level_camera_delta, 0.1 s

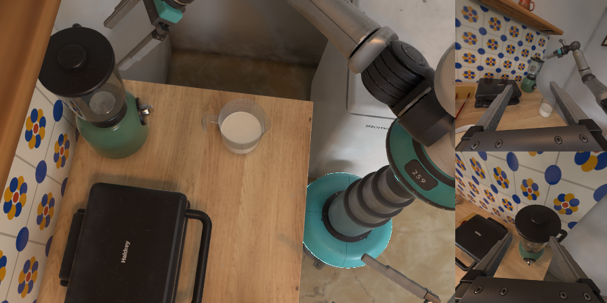R -197 665 424, -73 63 -26, -34 0 94, 80. L 192 688 10, -82 7 56, 50 -39 78, 80. Camera 1072, 0 95 31, 100 0 0

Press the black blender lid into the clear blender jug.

R541498503500499499500 L500500500
